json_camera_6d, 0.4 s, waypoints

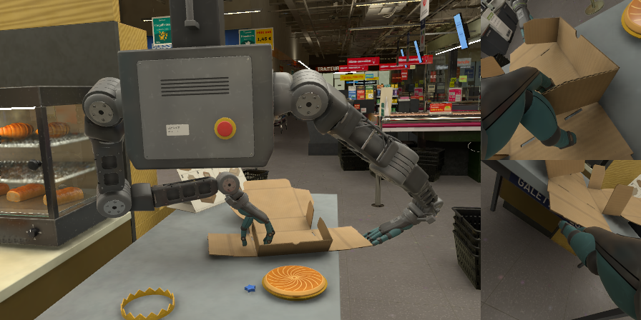R 511 324 1379, -5 98 19, -97 -9 21, 27, tips 55 104 74, 26 141 101, 5 151 105, -17 145 97. L 52 274 1325, -6 98 17, -99 -4 -11, 58, tips 15 -10 124, 21 -83 126, 4 -83 126, -13 -83 122. Base. Camera 1344, -4 -98 -17
{"right": {"position": [0.511, 0.324, 1.379], "rotation": [-0.224, 0.173, -0.959, -0.973, -0.090, 0.212], "gripper": 0.027, "thumb": [0.055, 0.104, 0.074], "index": [0.026, 0.141, 0.101], "middle": [0.005, 0.151, 0.105], "ring": [-0.017, 0.145, 0.097]}, "left": {"position": [0.052, 0.274, 1.325], "rotation": [0.104, 0.170, -0.980, -0.993, -0.038, -0.112], "gripper": 0.058, "thumb": [0.015, -0.010, 0.124], "index": [0.021, -0.083, 0.126], "middle": [0.004, -0.083, 0.126], "ring": [-0.013, -0.083, 0.122]}, "base": [0.000, 0.000, 0.000]}

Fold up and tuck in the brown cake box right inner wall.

{"right": {"position": [0.512, 0.323, 1.381], "rotation": [-0.216, 0.173, -0.961, -0.975, -0.089, 0.203], "gripper": 0.027, "thumb": [0.056, 0.104, 0.074], "index": [0.027, 0.144, 0.097], "middle": [0.005, 0.154, 0.101], "ring": [-0.017, 0.145, 0.097]}, "left": {"position": [0.057, 0.274, 1.326], "rotation": [0.103, 0.168, -0.980, -0.989, -0.090, -0.119], "gripper": 0.058, "thumb": [0.015, -0.010, 0.125], "index": [0.021, -0.083, 0.126], "middle": [0.005, -0.083, 0.126], "ring": [-0.013, -0.083, 0.122]}, "base": [0.000, 0.000, 0.000]}
